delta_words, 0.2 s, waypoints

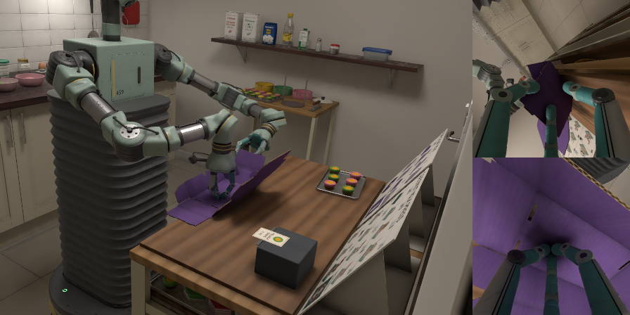R -8 604 1199, 1 100 -1, 54 1 84, 6, tips 0 -11 147, 10 4 147, -9 6 147. L 81 559 1405, -48 46 -75, 31 89 35, 44, tips 0 30 147, 26 -15 146, -25 -14 146. Base. Camera 1454, 3 37 93, 100 -8 0

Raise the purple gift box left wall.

R left 2 down 15 away 2 tipaway 1 open 1t500501500i504502502m500499500 L right 8 up 9 near 31 tipaway 4 ccw 1 tipleft 1 open 2t500500500i500500500m499498501 B500500500
